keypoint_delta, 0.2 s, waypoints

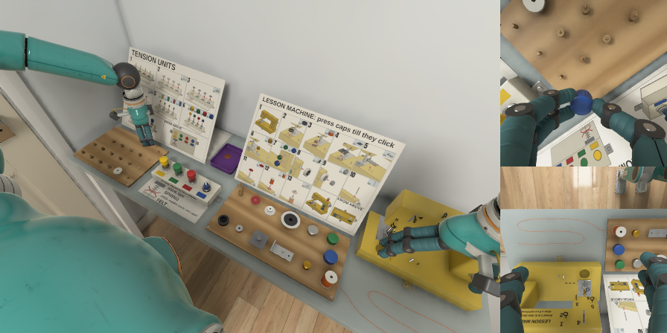R 339 411 142, 0 100 0, -90 0 44, 126, tips 0 -75 146, 12 74 147, -12 74 147. L -324 588 622, 1 100 -1, -32 1 95, 16, tips 0 17 145, 12 -16 146, -12 -17 146. Base. Camera 656, 4 75 66, 100 -6 0

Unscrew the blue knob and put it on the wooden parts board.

R500500500 L484522513506501487493501514t500489495i500508497m500509497 B500500500
